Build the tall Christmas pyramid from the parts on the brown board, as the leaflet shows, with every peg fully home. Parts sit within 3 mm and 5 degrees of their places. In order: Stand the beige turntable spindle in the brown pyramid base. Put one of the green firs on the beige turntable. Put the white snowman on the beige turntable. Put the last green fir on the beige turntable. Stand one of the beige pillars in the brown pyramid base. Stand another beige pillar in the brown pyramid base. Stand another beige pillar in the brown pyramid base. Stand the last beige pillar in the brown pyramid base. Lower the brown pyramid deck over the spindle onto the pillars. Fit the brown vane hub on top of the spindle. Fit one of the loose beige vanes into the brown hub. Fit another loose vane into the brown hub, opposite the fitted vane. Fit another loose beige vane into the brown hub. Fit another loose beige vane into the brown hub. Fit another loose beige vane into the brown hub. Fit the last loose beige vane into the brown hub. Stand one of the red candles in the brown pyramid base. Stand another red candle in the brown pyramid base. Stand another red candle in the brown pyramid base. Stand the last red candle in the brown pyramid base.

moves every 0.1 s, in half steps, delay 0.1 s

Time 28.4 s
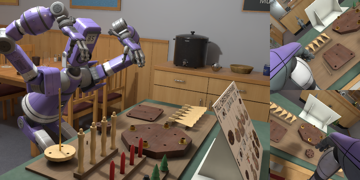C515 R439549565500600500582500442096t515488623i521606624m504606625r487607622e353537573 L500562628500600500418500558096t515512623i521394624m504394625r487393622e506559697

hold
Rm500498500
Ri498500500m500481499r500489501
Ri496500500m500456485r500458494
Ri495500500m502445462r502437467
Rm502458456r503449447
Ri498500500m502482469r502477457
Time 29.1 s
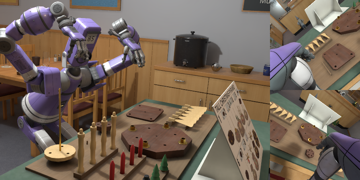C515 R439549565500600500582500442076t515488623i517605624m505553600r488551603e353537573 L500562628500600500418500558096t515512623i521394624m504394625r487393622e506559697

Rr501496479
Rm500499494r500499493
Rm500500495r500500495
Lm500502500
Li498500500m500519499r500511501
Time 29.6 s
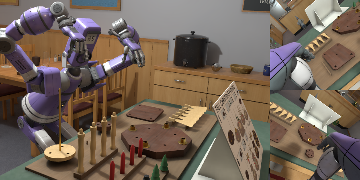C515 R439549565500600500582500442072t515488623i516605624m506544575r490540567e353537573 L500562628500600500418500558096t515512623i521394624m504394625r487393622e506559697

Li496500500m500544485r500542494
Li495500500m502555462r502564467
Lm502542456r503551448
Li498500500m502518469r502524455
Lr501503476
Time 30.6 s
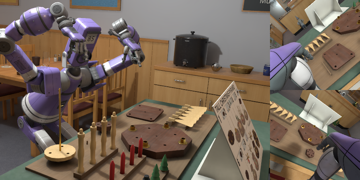C515 R438550565500600500582500443067t515491624i516602625m506544574r490540566e353537572 L500562628500600500418500558072t515512623i516394624m506456575r490460566e506559697

R458568503500480500500t500513500i500488500
R447586501500470500500t500513500i500487500
R440596502500464500500t500513500i500487500
R438600503501460502500t500514500i500487500
R438600503501462502500t500512500i500488500
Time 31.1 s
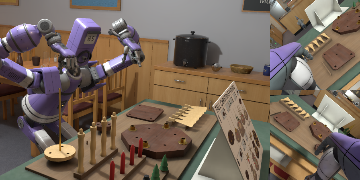C515 R426570566501600500593499464036t515511624i516581625m506544574r490540566e341557561 L500562628500600500418500558072t515512623i516394624m506456574r490460566e506559697

R444594504501464502500t500510500i500488500
R453580502501472502500t500508500i500489500
R464562503500480503500t500509500i499496500
R473544501500488503500t500503500i499496500
R483524501500494503500t500504500
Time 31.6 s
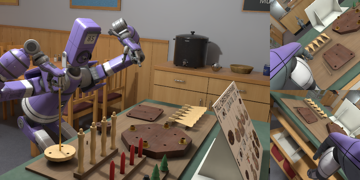C515 R414591567501600500599499489014t515526624i515567625m506544574r490540566e341594548 L500562628500600500418500558072t515512623i516394624m506456574r490460566e506559697

R492510499t500502499i500496499r500500499
Rt500506499i501494499m500500497r500500497
Rt500501500i500499500m501500500r500500499
Rt500504499i500496499m500500499r500500499
R493496508t500498501i500502501m500500502r500500502
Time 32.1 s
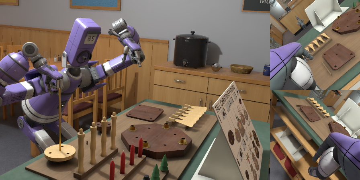C515 R412593567500600500600500491008t515530624i516563625m507544573r490540565e343600547 L500562628500600500418500558072t515512623i516394624m506456574r490460566e506559697

R482490519502498499500i500502501
R466478538502494496500t500498501
R447468555503490495500
R434458568507482489500
R428454573512472480500
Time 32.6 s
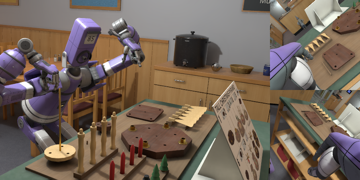C515 R404588576503600501600497496010t515529625i516564626m506544574r490540566e343600547 L500562628500600500418500558072t515512623i516394624m506456574r490460566e506559697

R431456568517464471500
R441462558521458465500
R455466546523452461500
R466472535525450457500
R478480523525450454500
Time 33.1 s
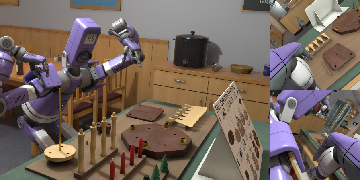C515 R390578591529593522590466527010t515529625i516564626m506544574r490540566e348608545 L500562628500600500418500558072t515512623i516394624m506456574r490460566e506559697

R487484513525450454500
R498488507523452456500
R504490502522452454500
R516496495520454455500
R530500486517458458500
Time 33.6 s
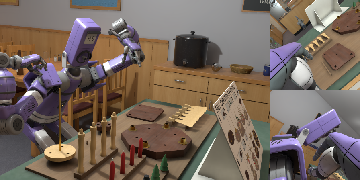C515 R389573595546569556551428547010t515529625i516564626m506544574r490540566e368627544 L500562628500600500418500558072t515512623i516394624m506456574r490460566e506559697

R551506474509470470500
R572510462497486487500
R581516458483508508500
R580518459474526526500
R572518462469538538500
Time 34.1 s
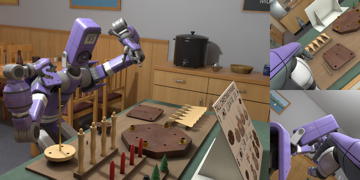C515 R406576587546564562534423554010t515529625i516564626m506544574r490540566e385637548 L500563628500600500418500558072t515512623i516394624m506456574r490460566e506559697

R565518469468542544500
R561520474468542546500
R561522477466542548500
R559524478468542546500
R556528478470540542500e466404486
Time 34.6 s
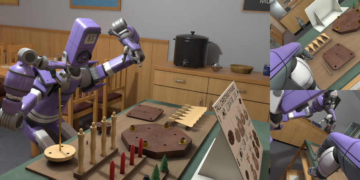C515 R422582579529592526576462552010t515529625i516564626m506544574r490540566e370618540 L500562628500600500418500558072t515512623i516394624m506456574r490460566e506559697

R555532479473536540500e514428486
R556536483476532534500e546448486
R547534491482522525500e535462492
R535532495487512516500e510474497
R519522498e496486501
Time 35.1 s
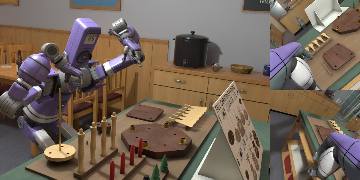C515 R434591574502600502593498535010t515529625i516564626m506544574r490540566e373601537 L500562628500600500418500558072t515512623i516394624m506456574r490460566e506559697

R507512499498502501500e493496501
hold
hold
hold
R500496500 L500496500
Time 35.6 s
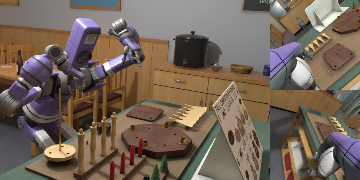C515 R436593574500600500594500534010t515529625i516564626m506544574r490540566e372599537 L500562628500600500418500558072t515512623i516394624m506456574r490460566e506559697

R498486501e504490502 L498486501e497486503
R498472501e503476503 L497472503e495472504
R498458501e501462507 L497458503499500498500e493460503
R498448501e503456507 L498448501e492456499
R498444501499500498500e507452505 L500444500e490454498
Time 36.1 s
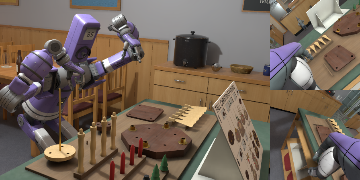C515 R436586574500600500594500534010t515529625i516564626m506544574r490540566e373594537 L499555629501600500418501558072t515512623i516394624m506456574r490460566e505554697

R500454500e502458506 L500454500e493460498
R500458500e499460506 L500458500e494460499
R500456500e498456507 L500456500e494458502
R500456500e498456507 L500456500e494458502
R502456499e499458506 L500458500e494460499
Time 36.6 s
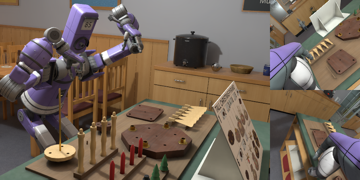C515 R435574575501600499594499534010t515529625i516564626m506544574r490540566e373583539 L499543629501600500418501558072t515512623i516394624m506456574r490460566e503542697

R502456499e499458506 L502456499e494458499
R500456500e501458504 L502456499e494458499
R500456500e499456506 L502456499e493458501
R502460499e501460504 L502462499e496464501
R502460499e501460504 L502460499e494462499
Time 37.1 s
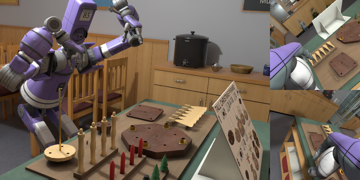C515 R436562574501600499594499534010t515529625i516564626m506544574r490540566e373572540 L499531629501600500418501558072t515512623i516394624m506456574r490460566e501531697

R502466499501500502500e501466504 L502464499e496464501
R502474499e495470504 L502474499e500470503
Re497484503 L502490499501500502500e501484502
hold
R500500500
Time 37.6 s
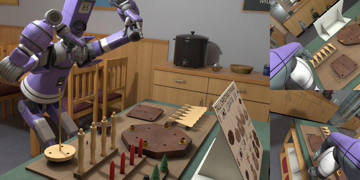C515 R436556574500600500594500534010t515529625i516564626m506544574r490540566e373564541 L500525628500600500418500558072t515512623i516394624m506456574r490460566e501524697

hold
hold
hold
B504498499
B512494497
B522488495
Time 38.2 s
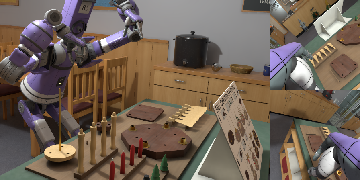C515 R436556574500600500594500534010t515529625i516564626m506544574r490540566e373564541 L500525628500600500418500558072t515512623i516394624m506456574r490460566e501524697

B532482493
B540477491
B547472490
B553469488
B557468487
